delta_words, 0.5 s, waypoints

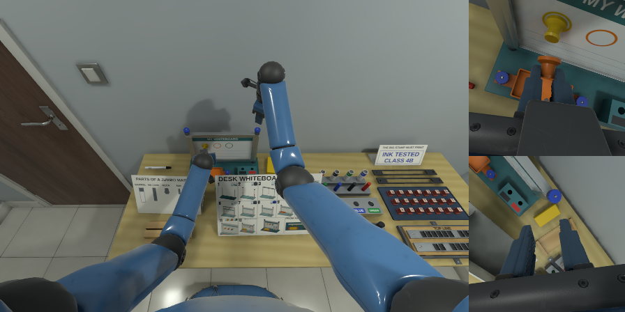R 106 523 612, 0 96 29, 48 -26 84, 33. L -137 761 592, -10 73 68, 99 -2 16, 16. Base. Head 0 52. Camera 918, 0 78 62, 100 0 0

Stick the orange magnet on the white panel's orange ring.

R right 0 L right 6 down 5 away 1 tipnear 1 cw 2 tipleft 1 close 7 B500500500 E500500
